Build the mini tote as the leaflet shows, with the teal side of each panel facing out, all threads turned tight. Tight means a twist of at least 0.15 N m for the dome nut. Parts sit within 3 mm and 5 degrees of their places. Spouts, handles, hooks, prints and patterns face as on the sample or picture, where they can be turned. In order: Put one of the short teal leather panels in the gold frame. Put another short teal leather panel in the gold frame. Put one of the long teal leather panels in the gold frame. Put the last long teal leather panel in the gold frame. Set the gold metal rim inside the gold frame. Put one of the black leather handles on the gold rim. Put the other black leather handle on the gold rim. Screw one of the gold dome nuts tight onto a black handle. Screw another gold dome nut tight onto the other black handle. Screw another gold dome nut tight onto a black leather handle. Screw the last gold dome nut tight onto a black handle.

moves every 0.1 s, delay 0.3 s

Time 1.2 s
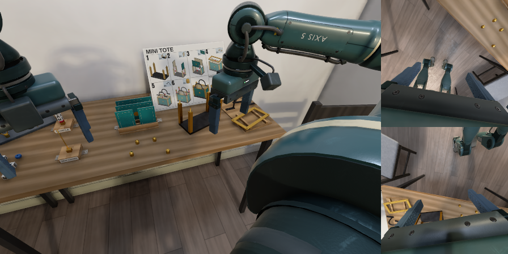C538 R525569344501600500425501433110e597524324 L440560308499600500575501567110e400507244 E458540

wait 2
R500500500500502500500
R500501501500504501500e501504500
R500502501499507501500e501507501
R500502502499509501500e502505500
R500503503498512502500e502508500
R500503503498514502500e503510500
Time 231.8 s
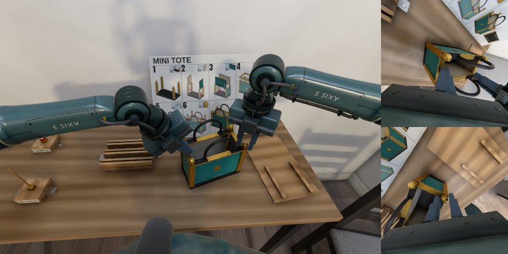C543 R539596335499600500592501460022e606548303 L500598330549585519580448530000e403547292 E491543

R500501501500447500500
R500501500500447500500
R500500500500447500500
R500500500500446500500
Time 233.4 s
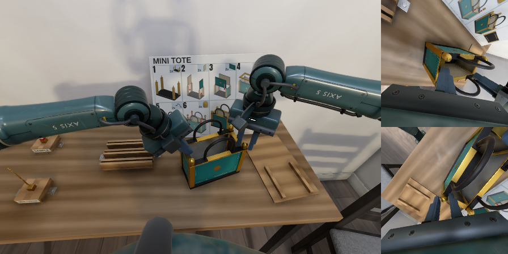C543 R539596335499600500407499536022e606546303 L500598330549585519580448530000e403547292 E491543

hold
hold
hold
R500501500500500500478
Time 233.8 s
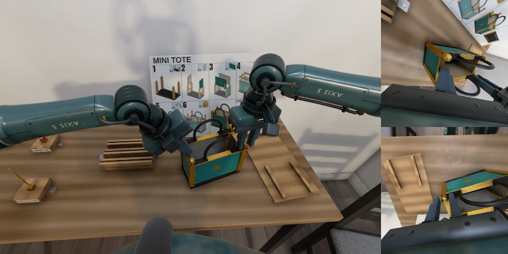C543 R539596335499600500405499470022e607544303 L500597330549585519580448530000e403547292 E491543

hold
hold
hold
R500500500499512499500
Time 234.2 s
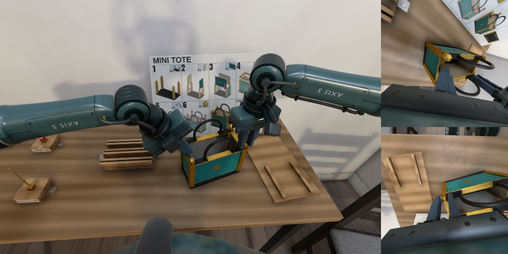C543 R538596335499600500405499470015e607544303 L500597330549585519580448530000e403547292 E491543

R500500500499532500500
R500500500500546500500
R500500500500551500500
R500500500500551500500
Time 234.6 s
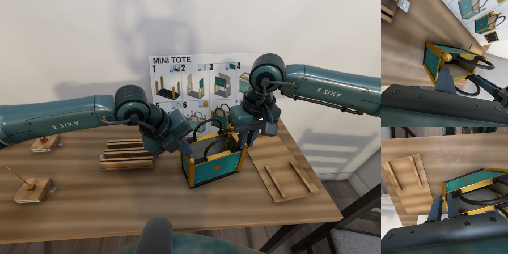C543 R538596335499600499402499482014e606544303 L500597330549585518580448530000e403547292 E491543

R500500500500551500500
R500500500500552500500
R500500500500551500500e500499500
R500500500500551500500
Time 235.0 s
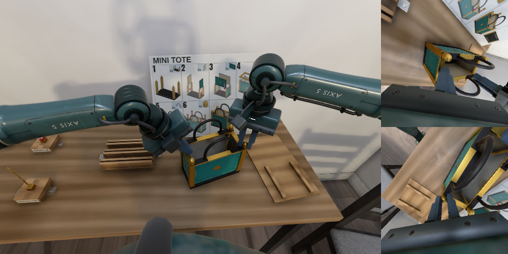C543 R538596334499600499416500555014e606545303 L500597330549585518580448530000e403547292 E491543

R500500500500552500500
R500500501500552500500
R500500501500553500500
R500500501500553500500
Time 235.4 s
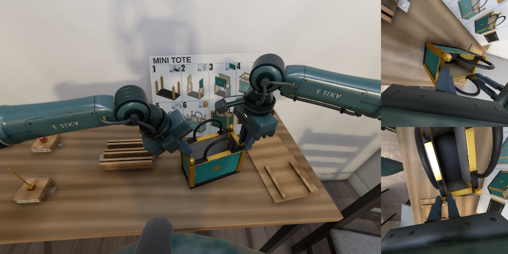C543 R539596334499600499477500597014e606546303 L500597330549585518580448530000e403547292 E491543

R500500501500553500500e500499500
R500501501500552500500
R500501501500552500500
R500501501500553500500
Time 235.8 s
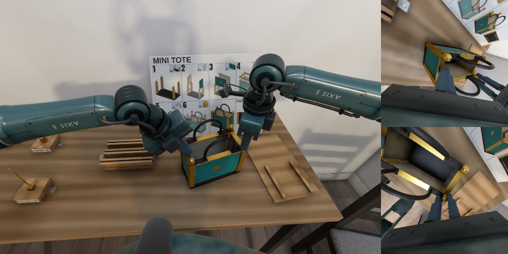C543 R539596334499600499552501586015e606547303 L500597330549585519580448530000e403547292 E491543

R500501501500554500500
R500501500500548499500
R500501500500539499500
R500501500500529500500
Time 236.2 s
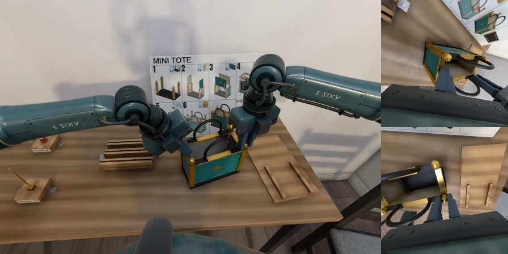C543 R538596335499600500597501525015e606547303 L500598330549585518580448530000e403547292 E491543

R500500500500520501500e500497500
R500500500500512500500
hold
hold
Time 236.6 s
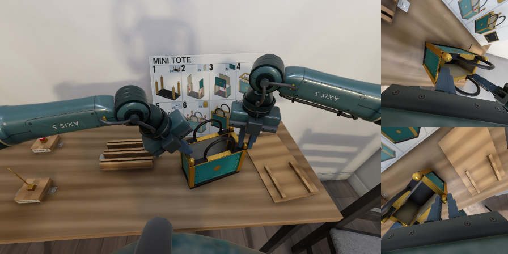C543 R539596334499600500596501472015e606548303 L500598330549585518580448530000e403547292 E491543

R500500501500501500511
hold
hold
R500501500
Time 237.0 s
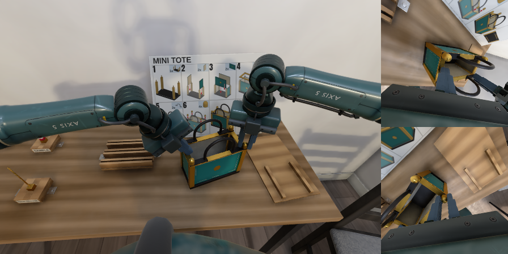C543 R539596334499600500595501468015e606547303 L500598330549585518580448530000e403547292 E491543

hold
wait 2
R500491500 L499493500
R501480500500500500540 L498480499499500501540
R505470499500500500540 L491466495499500504540e496474500
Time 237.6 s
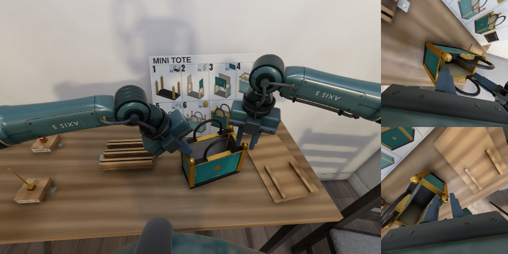C543 R539596335499600500595501467026e606548303 L500598330549585518580448530000e403547292 E491543

R511465497500500500540 L482462489497500509540
R523469494500500500540 L474468484495500513540
R535476492500500500540 L467477480494500516540
R541479490499500500540 L464479478493500517540
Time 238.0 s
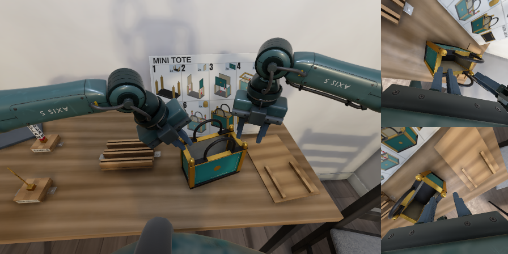C543 R541590334499600500594501467045e607548302 L498591328545588517582452531015e403545292 E491543

R542480489499500500540 L463479478493500517540
R539482490500500500533 L464481479493501517540
R535484492 L466482480494501516540
R527487494 L473485484495500513540
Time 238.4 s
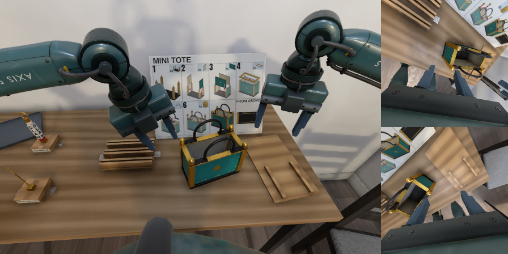C543 R556579330499600500594501467081e616543294 L484580320523597509590475535051e400532290 E491543

R519491496 L481490489496500509536
R509496498 L490495495498500505500
hold
R500500500
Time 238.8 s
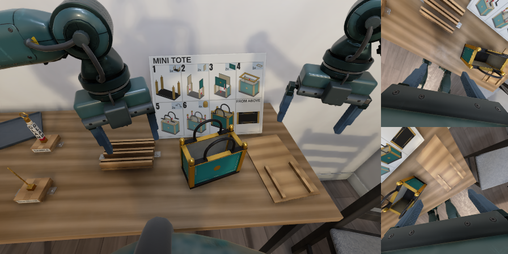C543 R569569327499600500595501468110e624538283 L470569313503600501593497536087e398521287 E491543

hold
hold
hold
hold
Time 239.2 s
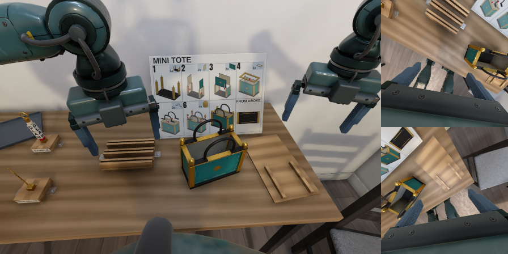C543 R571572326500600500594500467110e625540281 L470572312500600500594500535110e398523286 E491543

hold
hold
hold
hold
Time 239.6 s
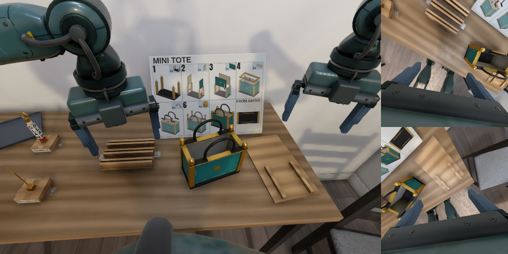C543 R571572326500600500594500467110e625540281 L470572312500600500594500535110e398523286 E491543

hold
hold
hold
hold
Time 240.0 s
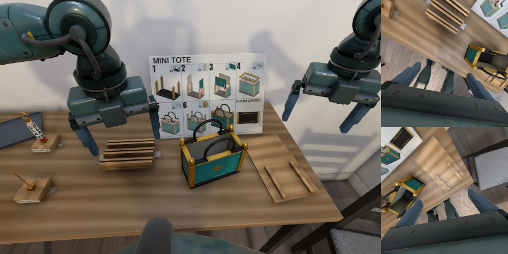C543 R571572326500600500594500467110e625540281 L470572312500600500594500535110e398523286 E491543

done
